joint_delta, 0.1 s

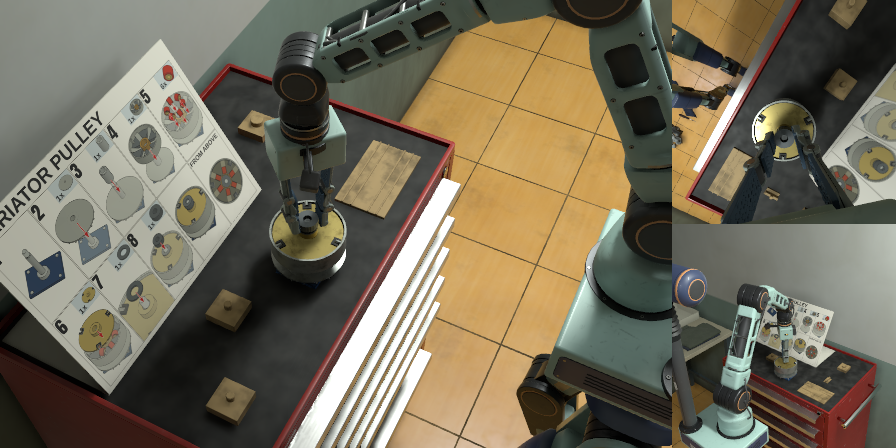R joints -7 22 10 103 -5 55 -119, 489 128 112, 1 0 -100, 67 75 1, 30. Torso joints 428. Base. Camera 89 809 1085, 29 -55 -78, -89 -46 0

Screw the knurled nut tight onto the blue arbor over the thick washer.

R463497450502527498751487 B500500500
